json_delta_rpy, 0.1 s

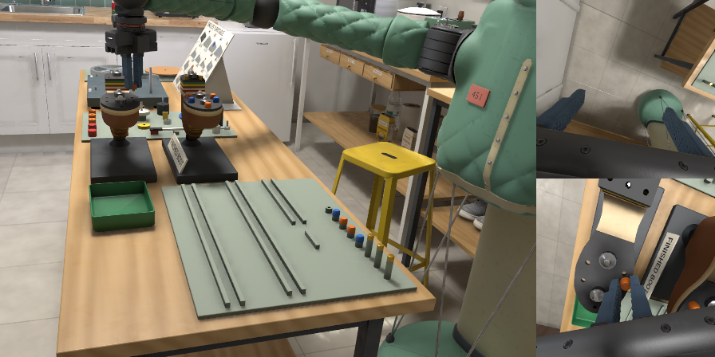R 861 -434 1018, -1 0 -100, -92 -38 0, 14. L 564 562 1156, 0 0 -100, 0 -100 0, 110. Base. Camera 1142 788 1306, -44 -81 -39, -89 45 7

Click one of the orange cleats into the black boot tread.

{"right": {"position": {"x": 0.0, "y": -0.6, "z": 0.6}, "grip": 0.07}, "left": {"position": {"x": -0.3, "y": -0.1, "z": 0.2}}}
